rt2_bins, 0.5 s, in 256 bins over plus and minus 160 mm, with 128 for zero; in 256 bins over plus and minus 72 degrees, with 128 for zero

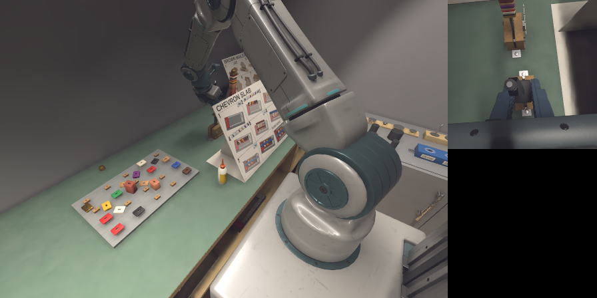R 597 -337 156, -1 -53 -85, -100 1 0, 22. Base. Camera 82 300 562, 46 -63 -62, -80 -60 1

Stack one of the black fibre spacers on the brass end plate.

0 128 128 113 128 128 128 227 128 128 128
